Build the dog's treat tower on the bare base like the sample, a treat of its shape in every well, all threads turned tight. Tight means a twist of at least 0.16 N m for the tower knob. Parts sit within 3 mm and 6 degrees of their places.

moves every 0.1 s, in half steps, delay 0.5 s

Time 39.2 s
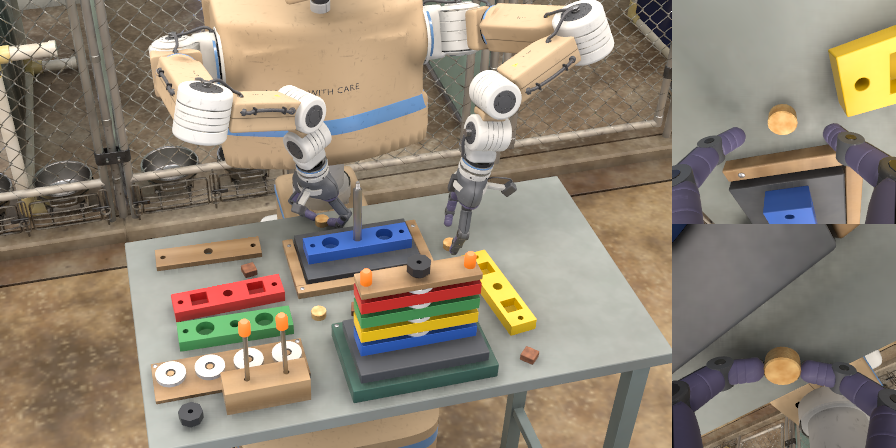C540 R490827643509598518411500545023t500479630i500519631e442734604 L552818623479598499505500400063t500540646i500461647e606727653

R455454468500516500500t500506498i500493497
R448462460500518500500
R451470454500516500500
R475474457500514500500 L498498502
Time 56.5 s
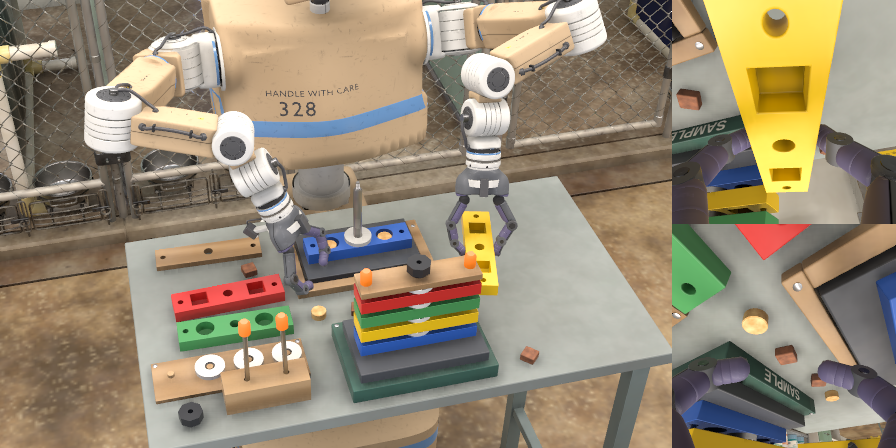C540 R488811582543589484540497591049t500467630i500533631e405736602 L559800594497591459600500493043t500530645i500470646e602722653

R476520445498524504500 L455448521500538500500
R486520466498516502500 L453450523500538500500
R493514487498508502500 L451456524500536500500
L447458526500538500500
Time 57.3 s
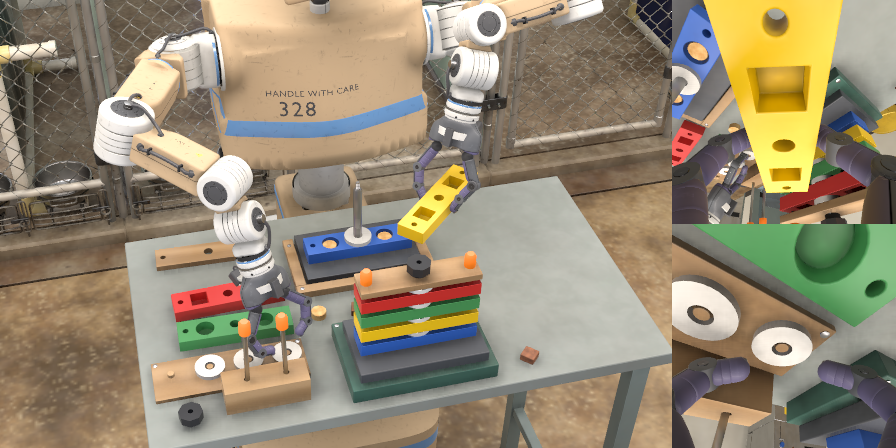C540 R475820552529591469573499568049t500467630i500532631e410741601 L541779602477591467581499442043t500530645i500470646e600712659

L438494531500538500500
L436498529500538500500
L440504527500536500500e466496480
L445506526500532502500e468498482
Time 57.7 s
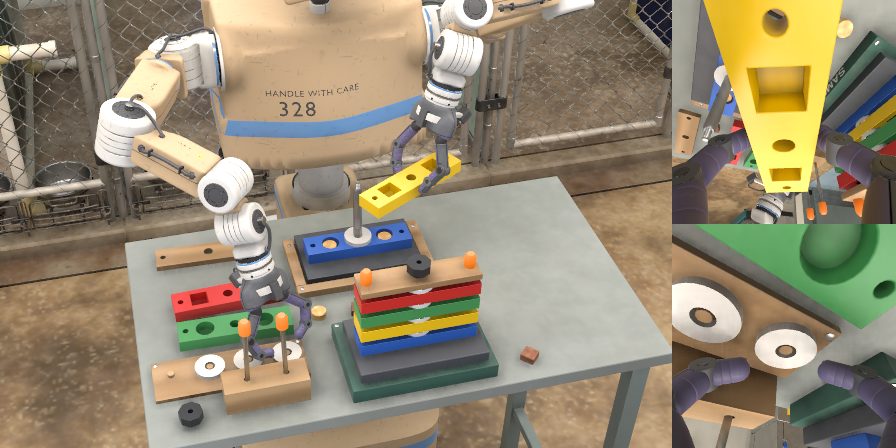C540 R475820551529591469573500568049t500467630i500532631e410741601 L528772607468591475563500422043t500530645i500470646e596708658

L459510521500526502500
L474512515500518500500
L489508509500510500500
hold
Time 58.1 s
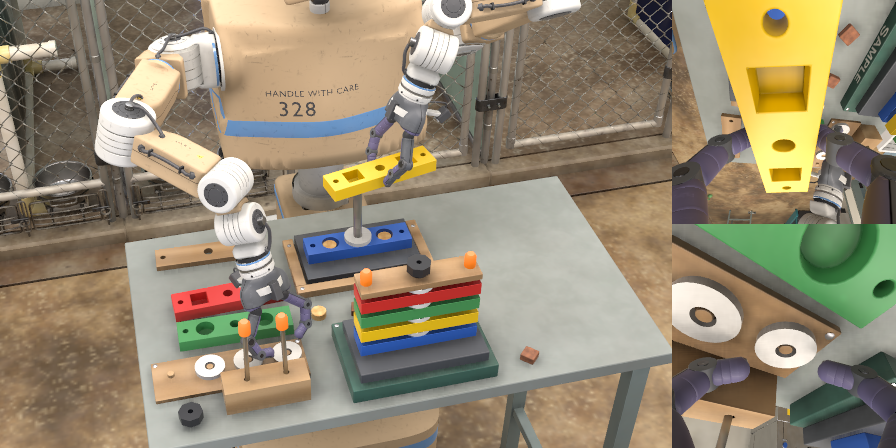C540 R475820551529591469573500568049t500467630i500532631e410741601 L515772613463592484539500408043t500530645i500470646e589707654

hold
hold
L500496502
hold
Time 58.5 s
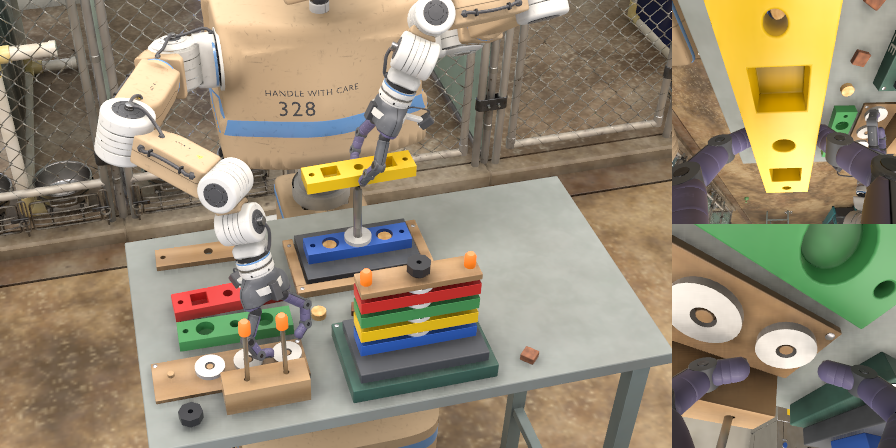C540 R475820551529591469573500568049t500467630i500533631e410741601 L507775617461592491523500403043t500530645i500470646e584707651

hold
R503496504
hold
hold
hold
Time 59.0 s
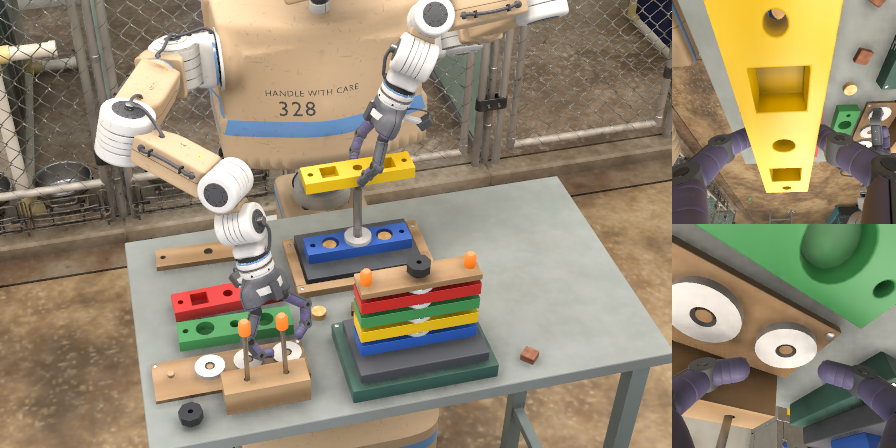C540 R475820551529591469573500568049t500467630i500533631e410741601 L507775617461592491523500403043t500530645i500470646e584707651

R500506502 L502506502
R500516502 L502516502500500502500
R500520502 L500522502
R500518502 L500522502
L500524502
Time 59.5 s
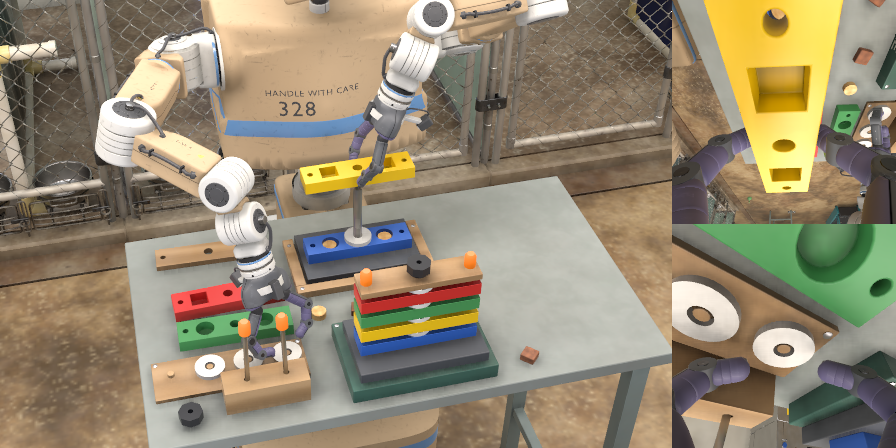C540 R475820552529591469573500568049t500467630i500533631e410741601 L507775617461592491523500403043t500530645i500470646e584707651

L502526504
L502538504
L502552502
R500498502 L500568502
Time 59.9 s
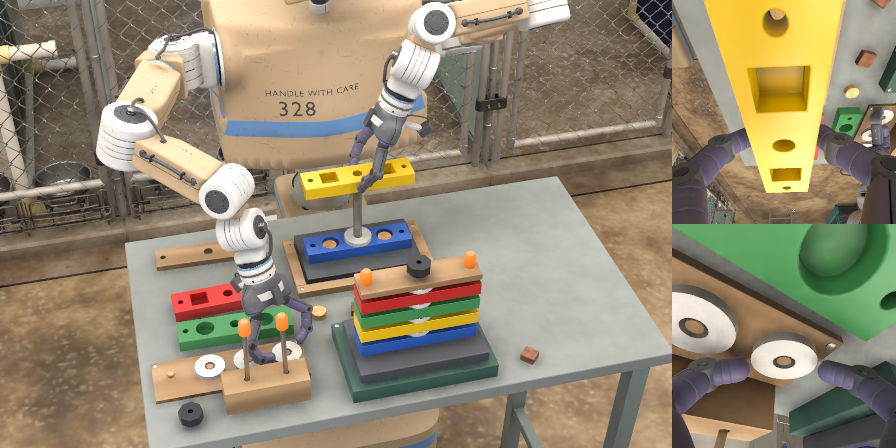C540 R475824551529591469573500568049t500467630i500533631e411743600 L507779617460591491523500403043t500530645i500470646e584709649

L500578502
L500574502e497538477
L502564502e496536481
L500544502498500500500
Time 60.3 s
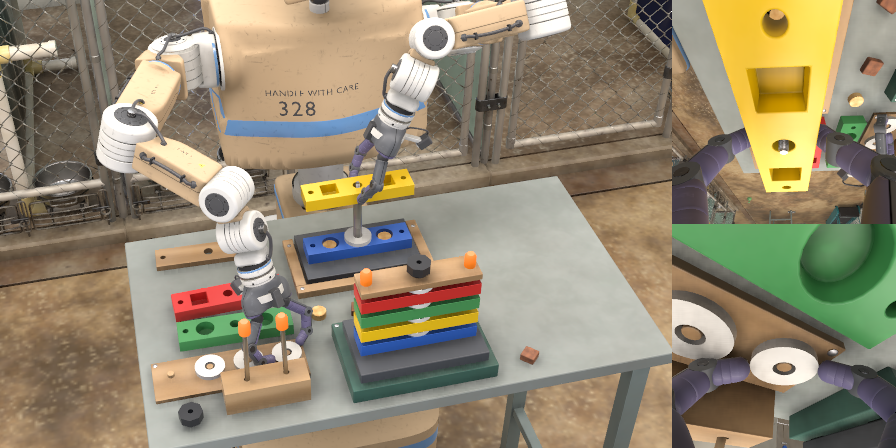C540 R475824551529591469573500568049t500467630i500532631e411744600 L507786617460591491523500403043t500530645i500470646e585713647

L500528504
L500516502
L500508502
L500502502
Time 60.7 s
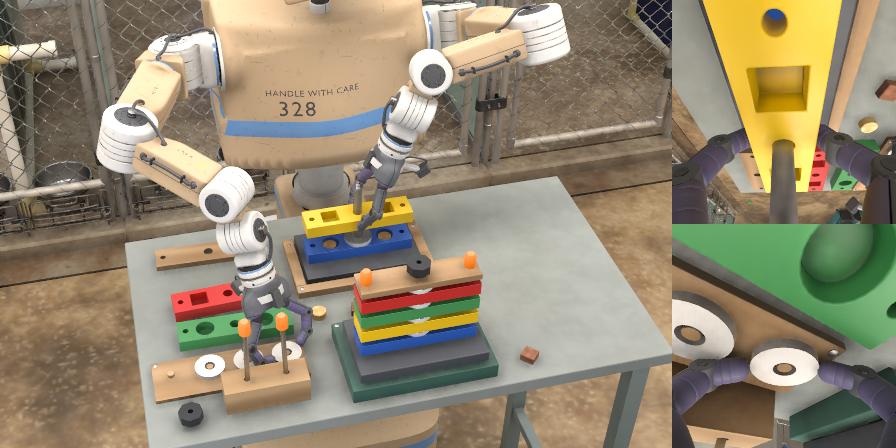C540 R475825551529591469573500568049t500467630i500532631e411744600 L507802616460591491523500403043t500530645i500470646e585721642

hold
hold
Rt500510500i500495499 Lt500485496i500524493
Lt500501500i500501500
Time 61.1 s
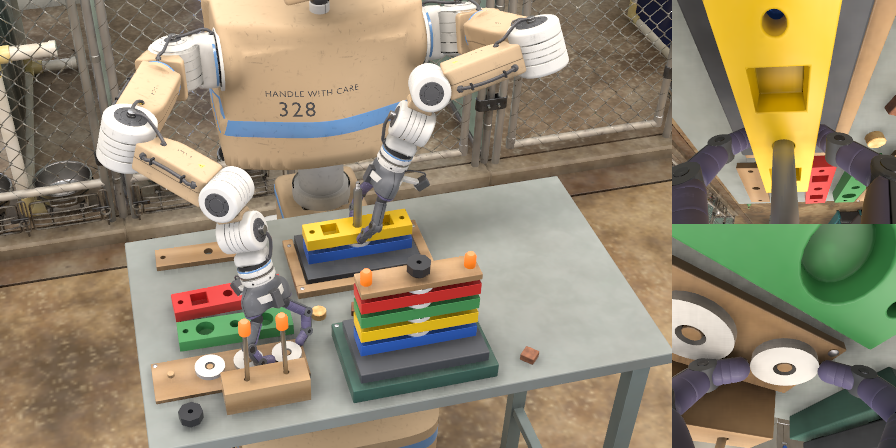C540 R475824551529591469573500568049t500467630i500532631e411744600 L507808617460591491522500403043t500530645i500470646e584726640

Ri500495500 Lt500502500i500498500
Rt500504498i500493498 Lt500504500i500496500
Rt500511495i500481492 Lt500508500i500492500
Rt500517491i500471485 L502496502t500509500i500492500
Rt500519490i500470485 L511476505t500506501i500494501
R502496504i500472486 L519456506500502500500t500502501i500498501
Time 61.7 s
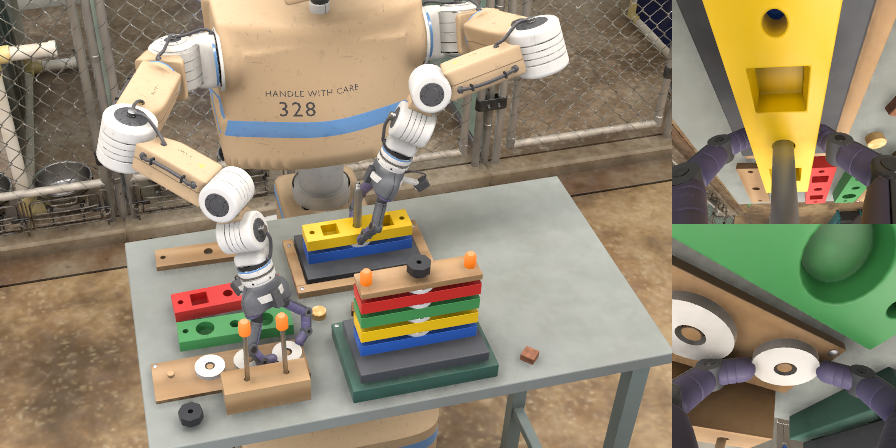C540 R475824551529591469573500568043t500472630i500531631e411744600 L507808617460591491522500403044t500531645i500469646e584726640

R502478504500498500500i500472487 L528442499500508500500
R501454506500492500500 L533440490500514498500i500501500
R506426517500482500500 L535450476500518498500
R514412532500474500500e495446511 L533468464500518498500
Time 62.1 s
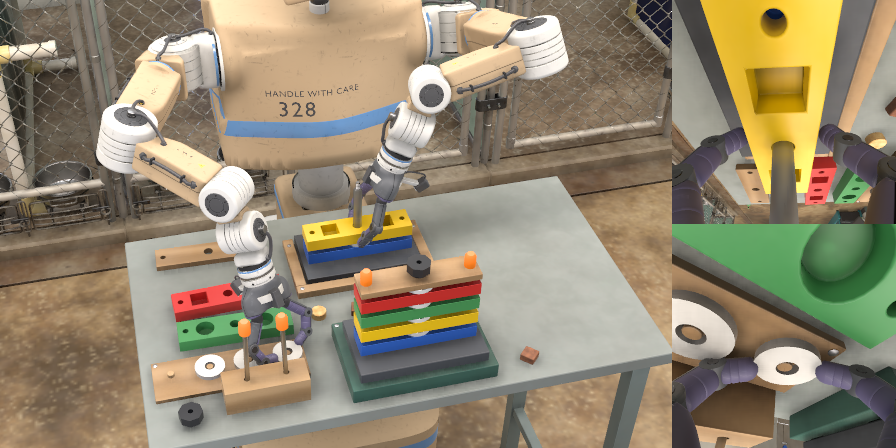C540 R475824551529591469573500568041t500473631i500530630e411744600 L507809616460591491522500403059t500538645i500463646e584726640

R526414553500470500500 L527484461500516498500
R534426573500470500500 L521496462500514498500
R540434585500468500500 L524510454500516496500
R544438590500468500500 L529524443500520496500
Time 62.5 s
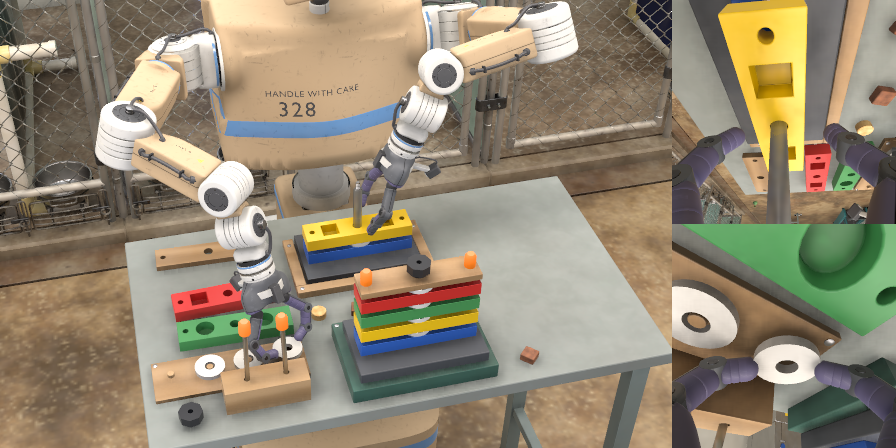C540 R475820552529591470572500570040t500473631i500530630e410742600 L512798616460591492518500402063t500540646i500460647e589720644

R544444590502468500500 L532544437498526496500
R544444590502468500500 L532562435498528496500
R544444590502468500500 L529570441497528496500
R545444592502466500500e527462513 L526570451497528496500
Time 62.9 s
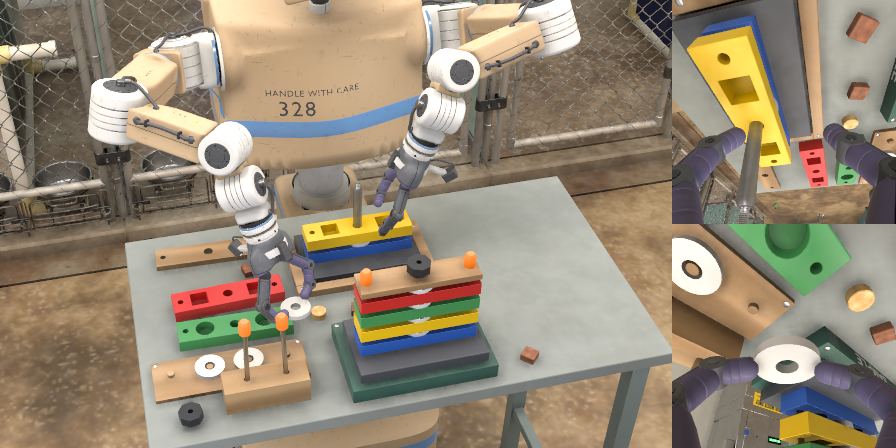C540 R480804562535590476557500582040t500473631i500530630e408731603 L518794608460592498506500400063t500540646i500461647e589719645

R545444592500466500500 L518560466497522496500
R545448594500468500500 L511548479497516496500
R545460594502470500500 L505524493
R545474592502470500500 L502508498
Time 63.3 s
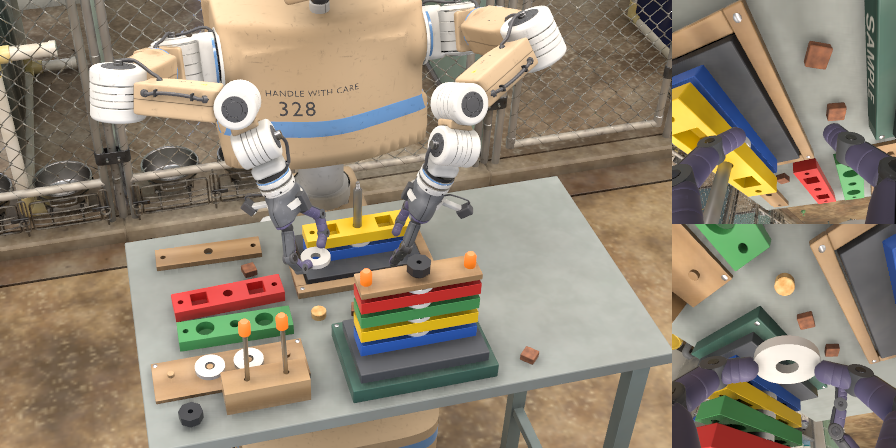C540 R489792580540590484536501593040t500473631i500530630e409724606 L524803595463593505488501401063t500540646i500461647e580724639

R539490579502476500500 L502498502498500500500
R529500560502484500500
R514502532500492498500 L500498502
R505500513500496498500
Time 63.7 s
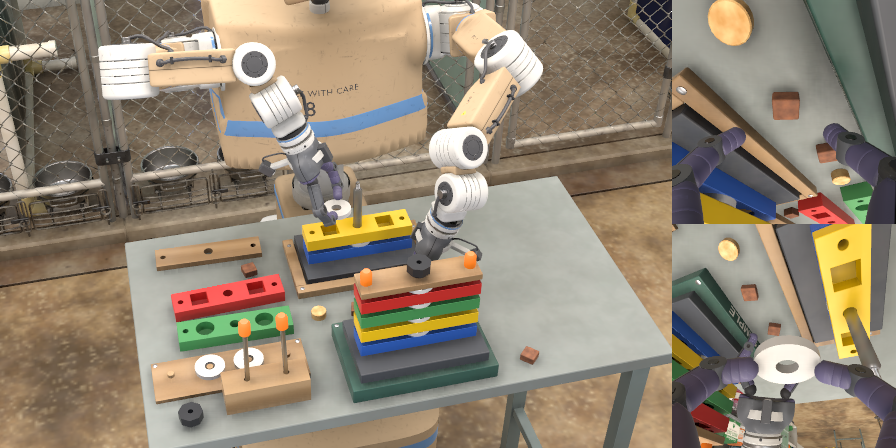C540 R498781599542591493514501599040t500473631i500530630e415716609 L529816587467594510472500404063t500540646i500461647e571732633

hold
R500498502
hold
hold
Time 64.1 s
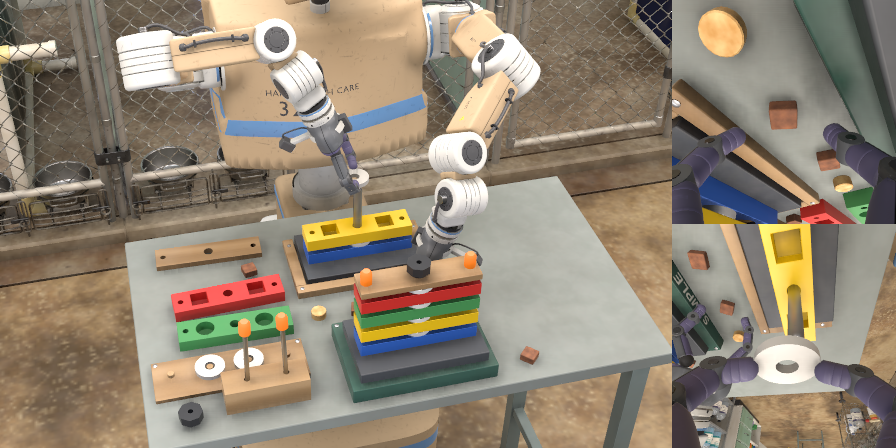C540 R506778615542591501497500600040t500473631i500530630e422713610 L529818586467594510470500405063t500540646i500461647e570732633

hold
L502498504
hold
hold
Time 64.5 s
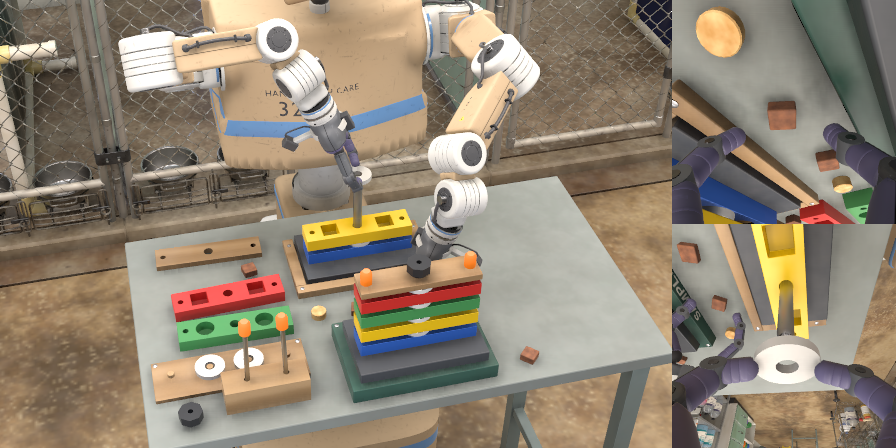C540 R507779617543590502495500600040t500473631i500530630e423714610 L529818586467594510470500404063t500540646i500461647e570733633

hold
R500500500504500502500 Lt500488500i500511500
R500502498505500505500 L500498504t500492499i500511498
R500508500505500505500 L500506504t500497500i500504500
R500516502502500502500 L500514504t500498500i500502500
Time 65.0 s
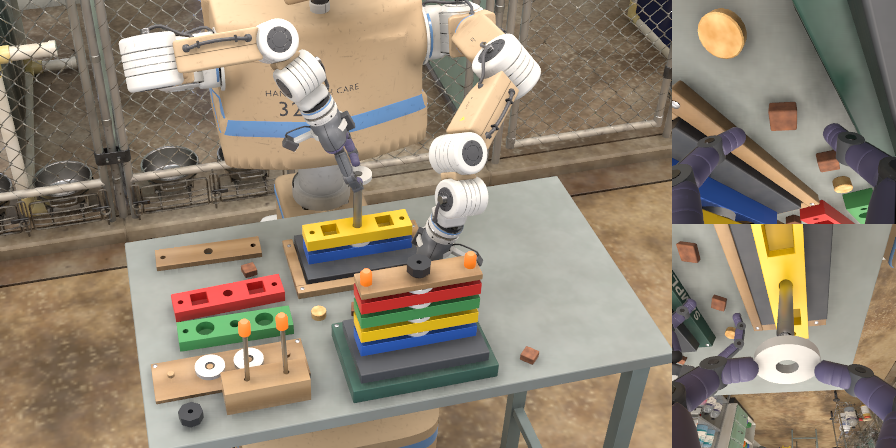C540 R507779617543590502495500600040t500473631i500530630e423714610 L529818586467594510471500404063t500540646i500461647e570733633

R500522502 L500520504t500486497i500517496
R500522504 L500518504502500500500t500495500i500504500
R500518504500500498500 L500510502t500491498i500513497
R500514504500500496500 Lt500505501i500494502
R500512502
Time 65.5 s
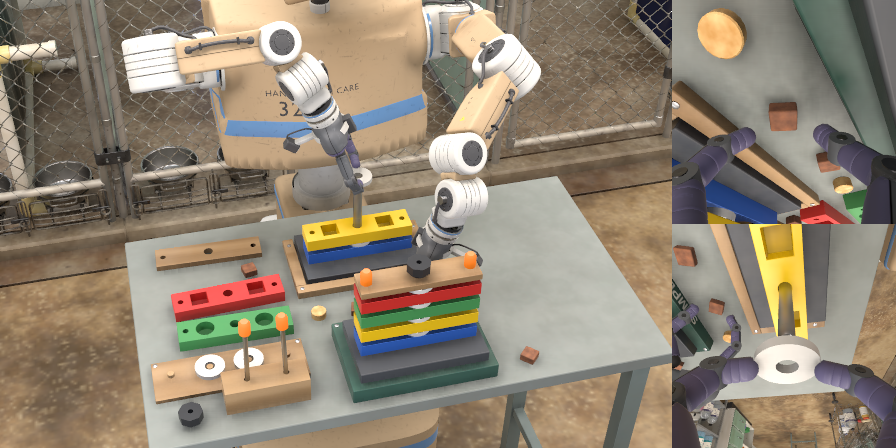C540 R507780616540591505495497600040t500473631i500530630e424715609 L529819586467594510470500404048t500533646i500469646e570734633

R500516502
R500534502e499518490 Lt500502501
R500556502t500519489i500472487e504528486
R500570502
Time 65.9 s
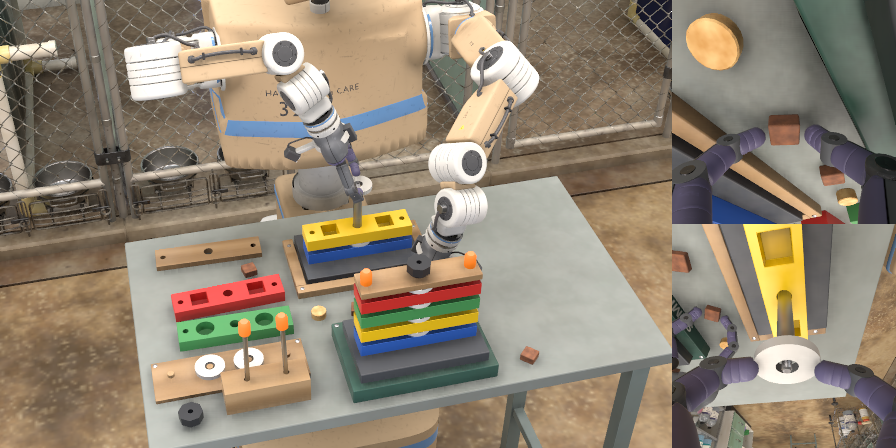C540 R507785616541591505495497600040t500473631i500530630e424718607 L529822586467594511471501404028t500524645i500479645e570736632

R500572502
R498554504
R500532504498500498500t500516491i500473486
R500518504t500518490i500470484
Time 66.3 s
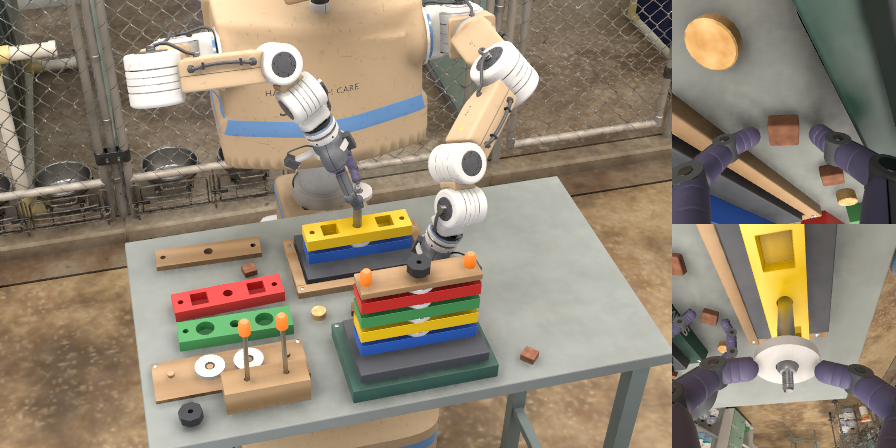C540 R507790616542591505495497600040t500473631i500530630e424720606 L529822586467594511470500404039t500529646i500473646e570736632

R500510504
Ri500471485
hold
hold
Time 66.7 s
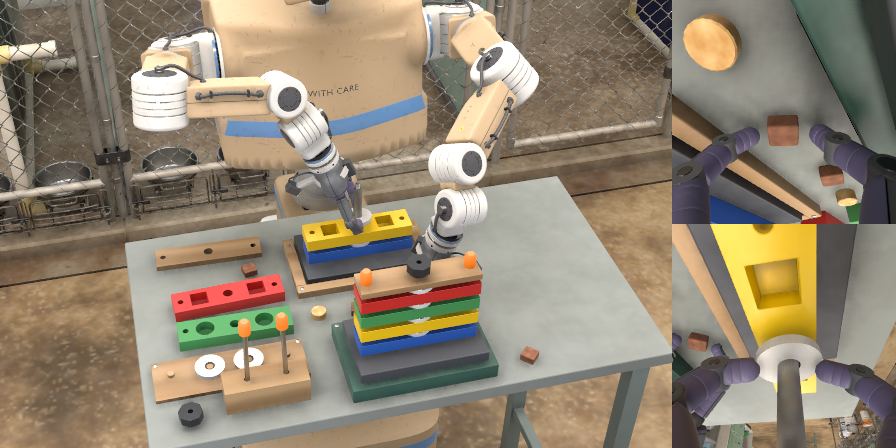C540 R507803616542591505495496600040t500474630i500531632e426728603 L529822586467594511470501404040t500529646i500472646e570736632

R500504502500500502500t500510496i500484495 L500498504
Rt500499500i500499500
Rt500498500i500502500
R500502502498500500500t500496500i500504503
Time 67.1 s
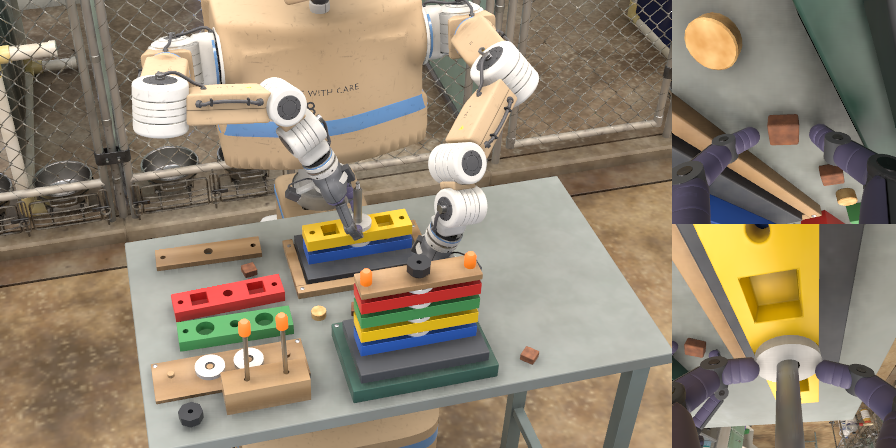C540 R507806616543590505495497600040t500474630i500531631e426730602 L529822586467594511470500404040t500529646i500472646e570736632

Rt500497500i500504503
R500496502
R500480502t500498500i500500499
R500464502t500498500i500498498
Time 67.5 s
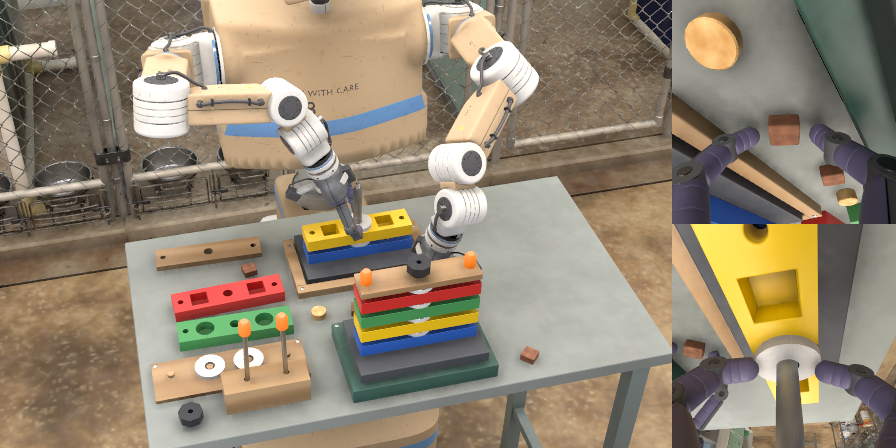C540 R507806616542591506495496600041t500473630i500530630e426730602 L529822586467594511470500404040t500529646i500472646e570736632

R500456502t500498500
R498458504
R500470502
R500488502
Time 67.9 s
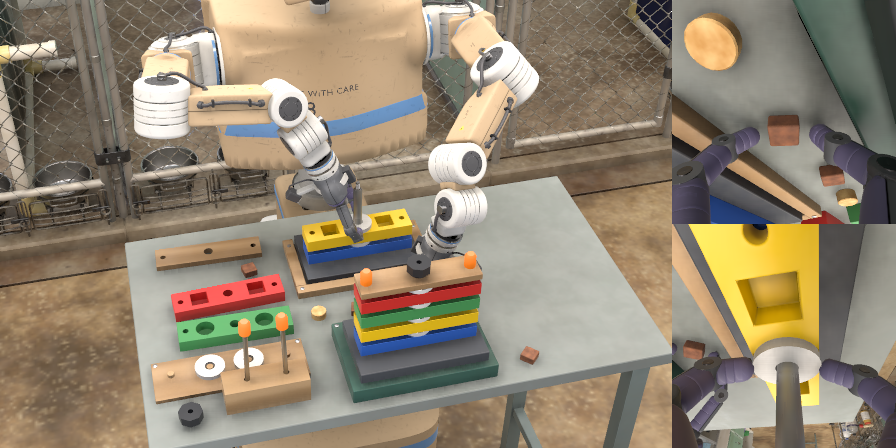C540 R507806616542591505495497600048t500470630i500534633e426730602 L529822586467594511470501404040t500529646i500472646e570736632

hold
hold
hold
hold
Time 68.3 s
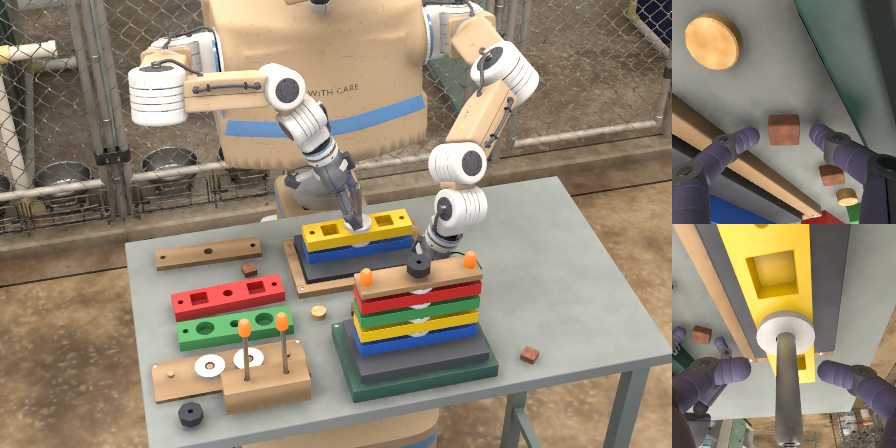C540 R507798616542591505495497600048t500468630i500532631e425725604 L529822586467594511470500404040t500529646i500472646e570736632

Rt500495506i500505505
Rt500483514i500518513
Rt500468516i500532515
Rt500469511i500535510
Rt500478503
Rt500487499i500512500
hold
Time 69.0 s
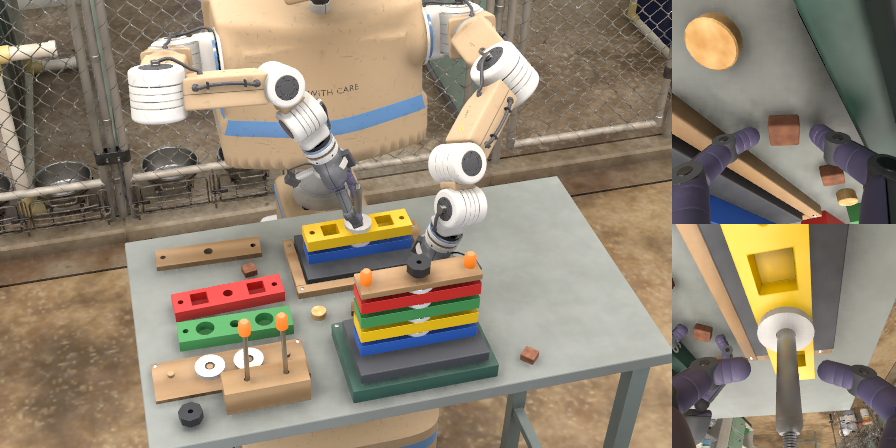C540 R507798616542591505495497600053t500465633i500535634e425725604 L529822586467594511470500404040t500529646i500472646e570736632

hold
R496498502t500504500i500493500
R490498501498496500500t500513500i500488500
R486498500498494500500i500488500
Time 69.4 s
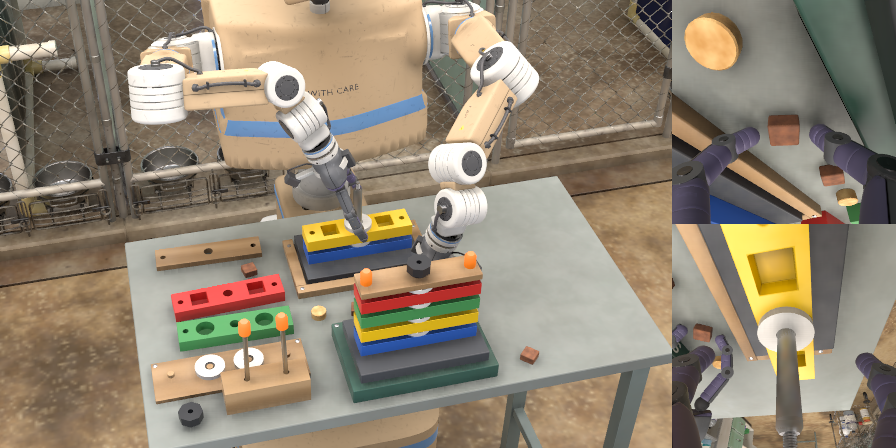C540 R507798616542591505495497600122t500433647i500571647e425725604 L529822586467594511470500404040t500529646i500472646e570736632

R482500498500494500500t500510500i500489500
R480502498500494500500t500506500i500489500
R478504497498492500500t500505500i500489500
R476504497498490500500t500505500i500489500
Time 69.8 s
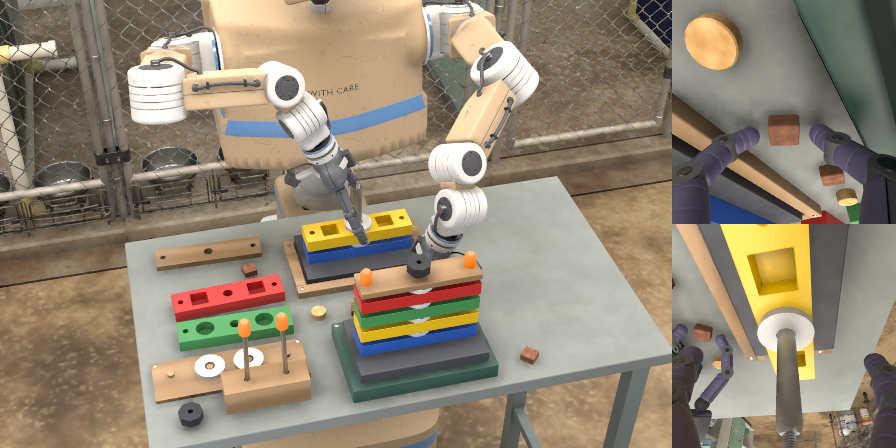C540 R507798616542591505495497600126t500427646i500573647e425725604 L529822586467594511470500404040t500529646i500472646e570736632

R472504497498490498500t500506500i500489500
R470504496498490498500t500507500i500490500
R472506497498490500500t500508500i500495500
R474506497500490500500t500508500i500496500
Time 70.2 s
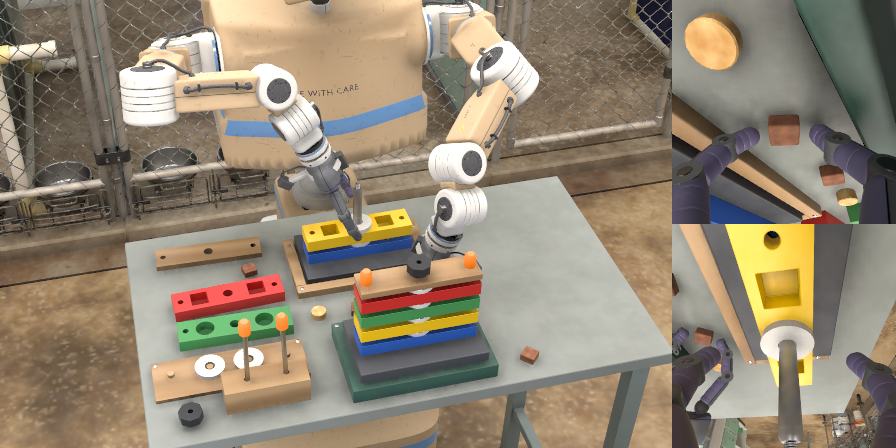C540 R504798615542591506491497600100t500441646i500558647e421726604 L529822586467594511470500404040t500529646i500472646e570736632

R476504497500492500500t500508500e475502503
R480502498498494500500t500503500i500488499
R484502498498494500500t500499500i500499500
R488504499500494500500t500504499i500495499
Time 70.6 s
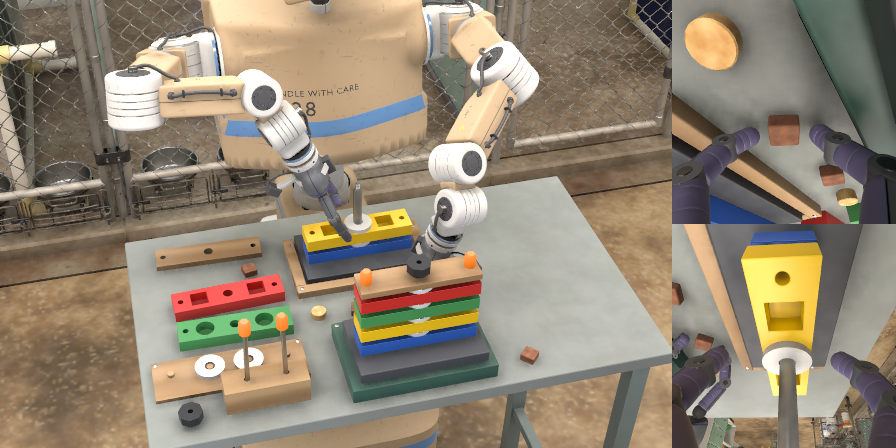C540 R498800614543590508484499599080t500448646i500545647e415727603 L529822586467594511470500404040t500529646i500472646e570736632

R490504499500496500500t500502499i500505500
Rt500502500
hold
hold
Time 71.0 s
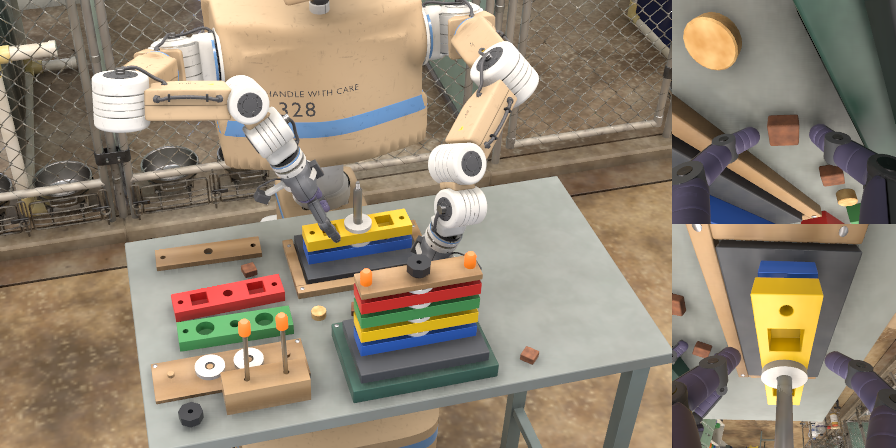C540 R493801613543590510478500598066t500457646i500540647e409728604 L529822586467594511470501404040t500529646i500472646e570736632

hold
R500510504
R500522504
R500526504500502500500
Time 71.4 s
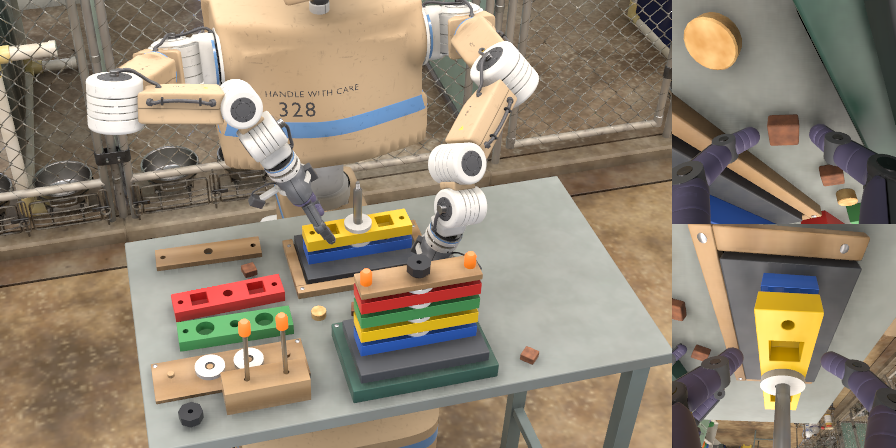C540 R491802612542590511475500597065t500458646i500540646e407729604 L529822586467594511470501404040t500529646i500472646e570736632

R502524504
R502514504
R500504504
hold
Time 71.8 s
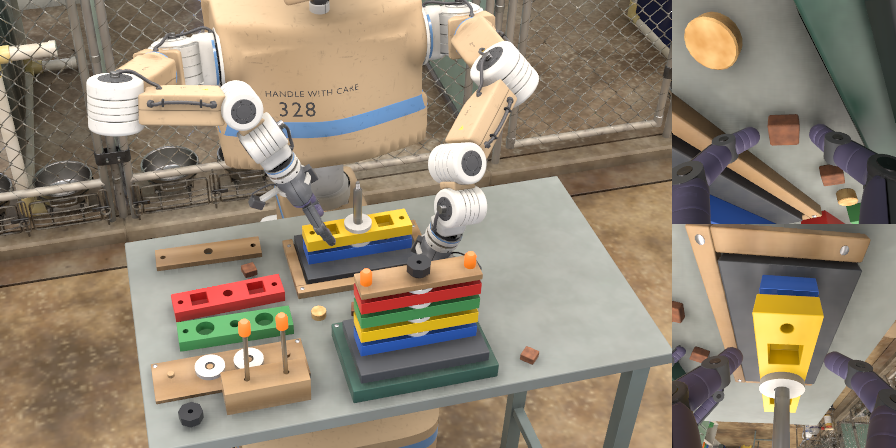C540 R491804613542590511475500597066t500458646i500541646e407729604 L529822586467594511470500404040t500529646i500472646e570736632

hold
Rt500506500i500494500
Rt500503500i500495500
Rt500513498i500480497
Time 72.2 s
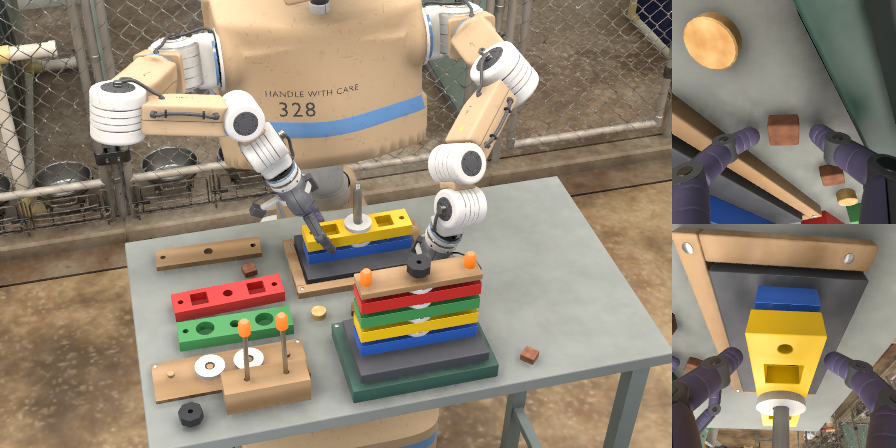C540 R491808613542590511476500597066t500458646i500541646e408733603 L529822586467594511470501404040t500529646i500472646e570736632

Rt500505500i500495500
Rt500505500i500496500
Rt500506499i500492499
Rt500514497i500479495
R502498502500502500500t500517495i500473492
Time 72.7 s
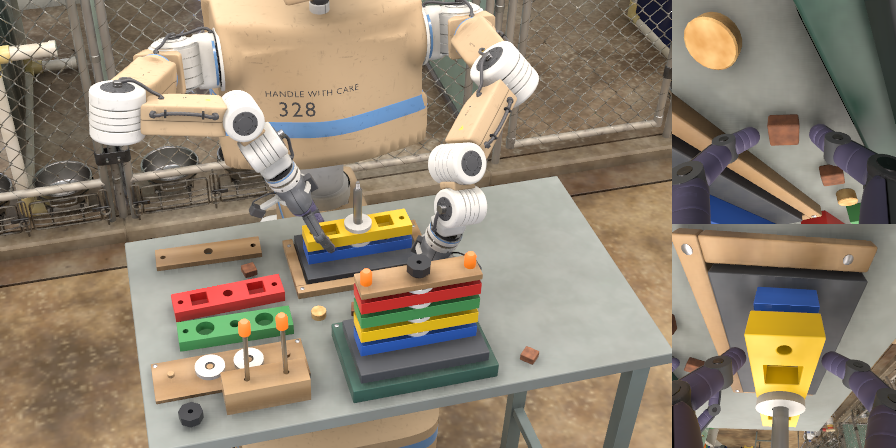C540 R491808613542590511476500597059t500462646i500538646e408733603 L529822586467594511470501404040t500529646i500472646e570736632

R502498504t500514496i500478493
R500498504498502500500t500514497i500481495
Rt500510498i500485496
Rt500509499i500488498
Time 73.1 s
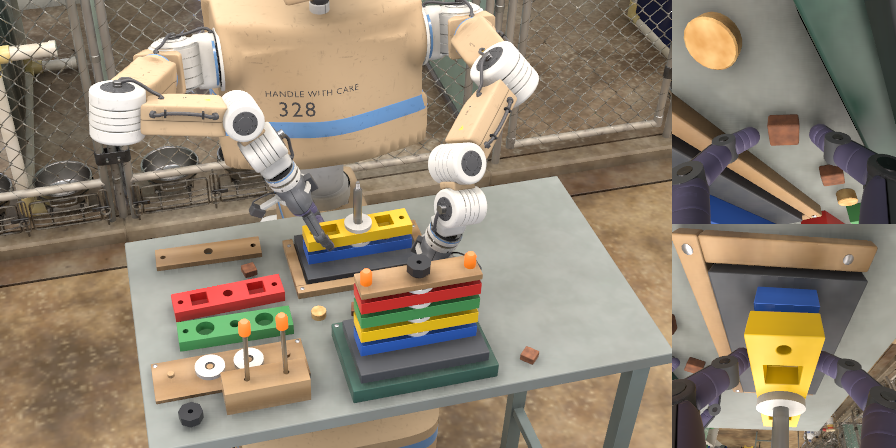C540 R491808613542590511476500597046t500468646i500530646e408733603 L529822586467594511470501404040t500529646i500472646e570736632

Rt500508499i500490498
Rt500507499i500491498
Rt500505499i500492499
R502498504500502500500i500494499
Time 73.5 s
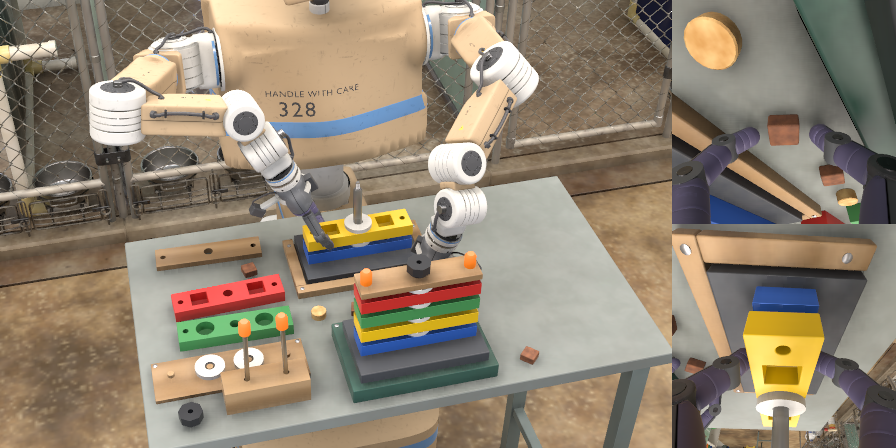C540 R491808613543590510477500597044t500468646i500529646e408733603 L529822586467594511470501404040t500529646i500472646e570736632

Rt500504499
R500498504500502500500i500494499
hold
Rt500505499i500493498
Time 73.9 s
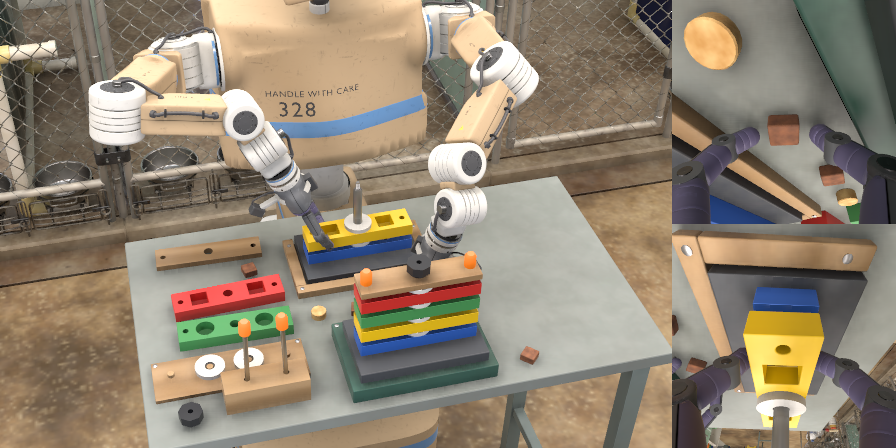C540 R491808613543590509477501597045t500468646i500530646e408733603 L529822586467594511470501404040t500529646i500472646e570736632

Rt500506499i500492498
hold
Rt500507499i500491498
Rt500505499i500493499 Lt500494500i500506500
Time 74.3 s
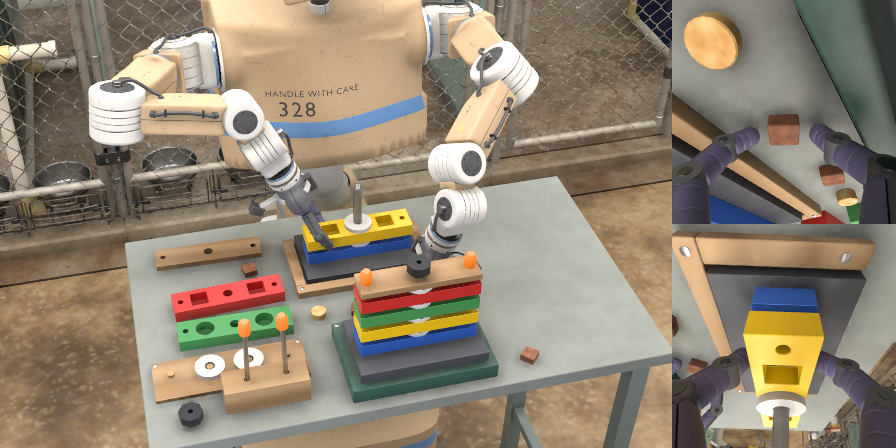C540 R491808613543590509478500598046t500467646i500530646e408733603 L529822586467594511470501404040t500529646i500472646e570736632

R502498504500502502500t500502500i500498500 Lt500498500i500502500
Rt500499500i500501500 Lt500495499i500507499
Rt500496500i500503500 Lt500495500i500505500
Rt500495500i500505500
Rt500492500i500509500 Lt500496500i500504500
R500494502t500496500i500507500 Lt500495500i500504500
R500474502 Lt500497499i500505499
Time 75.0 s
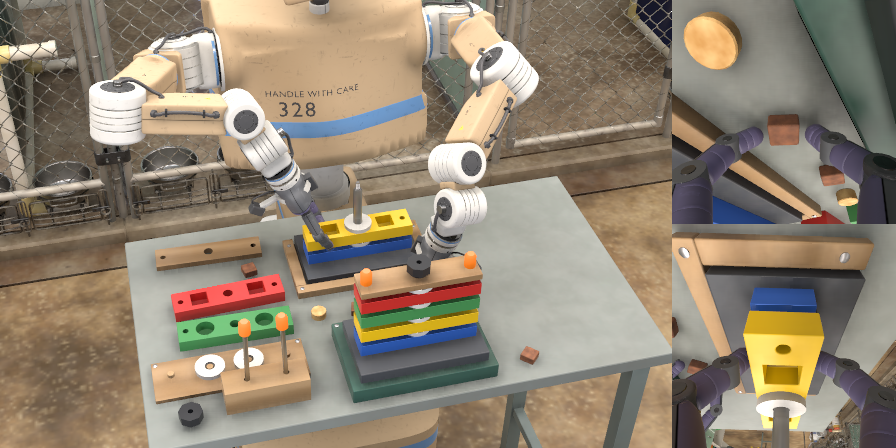C540 R491808613542590509479500598047t500467646i500531646e408732603 L529822586467594511470501404033t500525646i500476646e570736632

R500454500 L502494504t500494498i500509497
R505444493500502502500 L499476508498494500500t500492497i500513495
R512446481500506504500 L498454516498486500500
R523456458500510504500 L494436536500476500500t500491497i500513496e540452523
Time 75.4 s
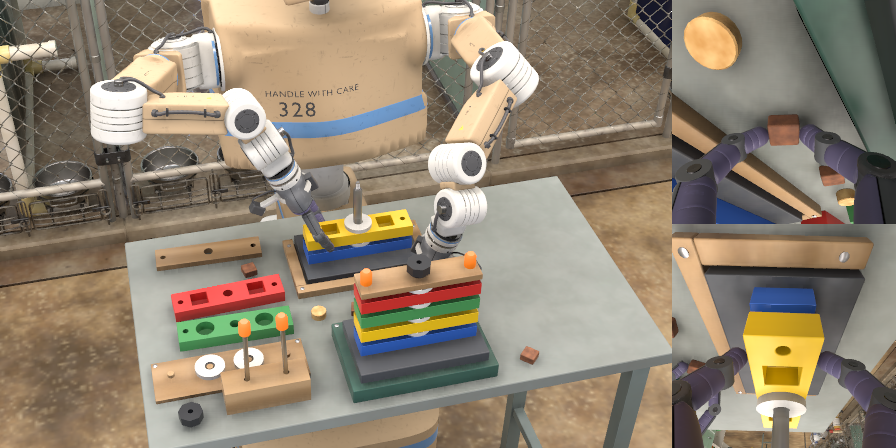C540 R491808613542590509479500598059t500461646i500537646e408733603 L529822586467594511470501404023t500520646i500480646e570736632

R532474437500512504500 L487426557500468500500i500512496
R535500424500512504500 L481424576500464500500
R538524420497514506500e558508491 L477428590500462500500
R535548426497514506500e562520489 L476444598502462500500
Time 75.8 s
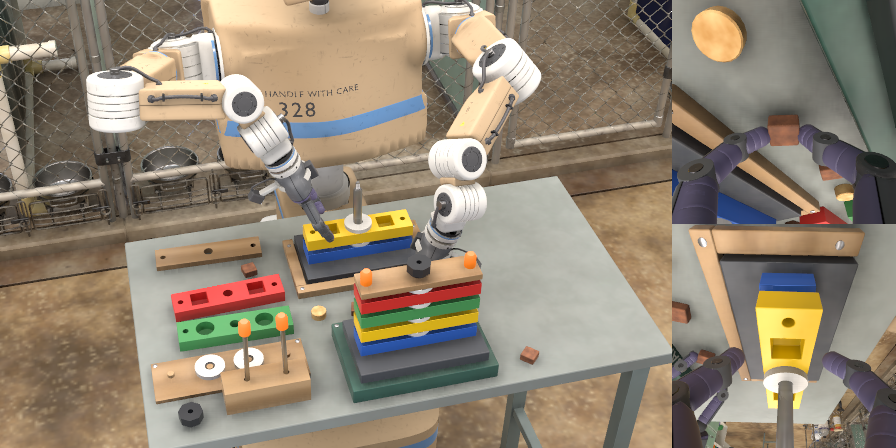C540 R491799612542591508480500598063t500460646i500539646e408728604 L529820587467594509473500404020t500519646i500482646e571734633

R532562433497516506500 L474460600502464500500
R525570441498516504500 L475482588502470500500
R522566448498514504500 L482498566502480500500
R514560463498510504500 L487502539
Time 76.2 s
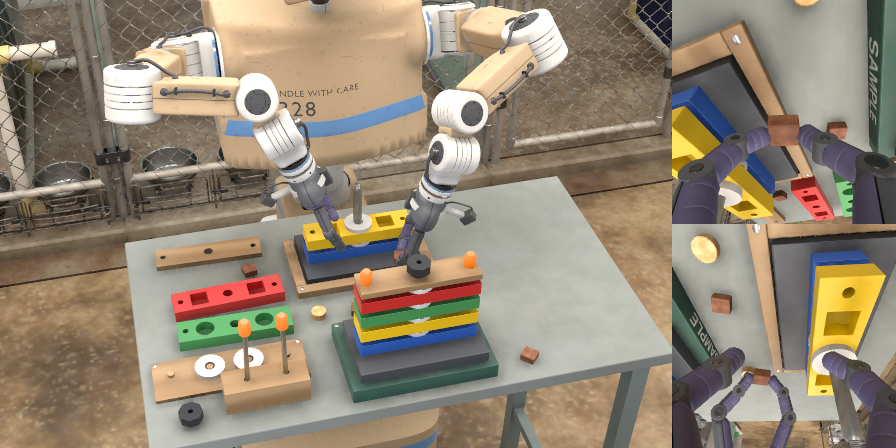C540 R498796598539592505488499599063t500460646i500539646e415725604 L526805599466594500496499400020t500519646i500482646e582724640

R509548479498508502500
R503528492 L498498504502500500500
R500506498498502500500
R500498502
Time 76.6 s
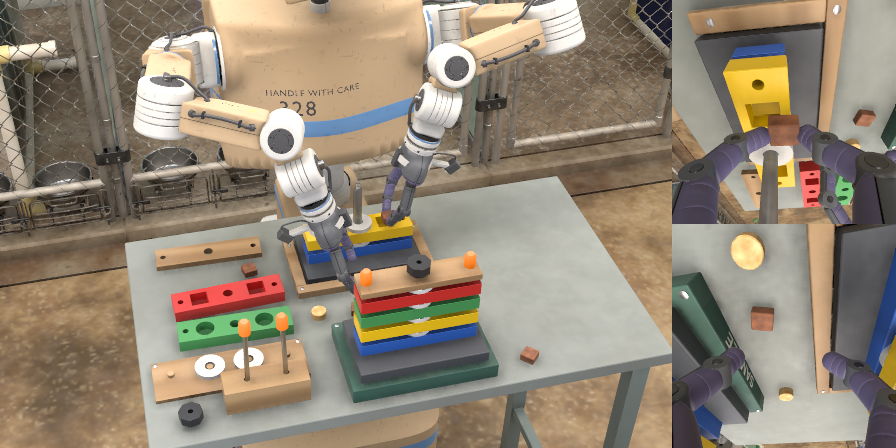C540 R504811583535594501500499600063t500460646i500539646e429733602 L520799618467594492521499402020t500519646i500482646e592719647

Rt500499500
hold
Rt500498500
L498498502
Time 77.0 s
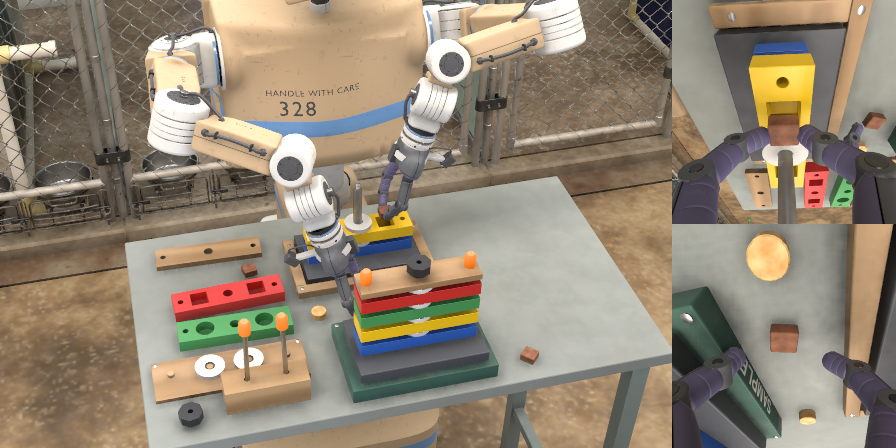C540 R506818580535594499503500600062t500461646i500539646e432737601 L520799620467594492522500403019t500519646i500482646e592719647

hold
L498498502
Rt500498500
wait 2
Rt500511500i500488500 L500506502
Rt500512500 L500514502
